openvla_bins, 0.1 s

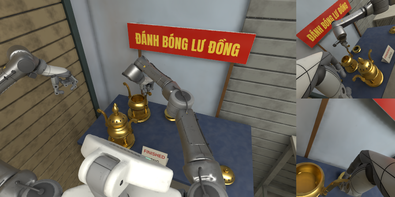R -10 -38 1151, 5 77 63, 69 -48 54, 0, tips 17 40 134, 18 62 135, 7 49 68, -11 47 60. L -380 -34 838, 3 78 62, -78 41 -48, 15, tips 16 -28 122, 18 -73 123, 7 -47 80, -11 -43 71. Base. Camera 944, -3 -78 -62

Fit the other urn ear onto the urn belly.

128 128 128 129 130 128 0 128 128 128 128 128 128 128 128 128 128 128 128 128 128 128 128 128 128 37 128 128 128 128 128 128 128 128 128 128 128 128 128 128 128
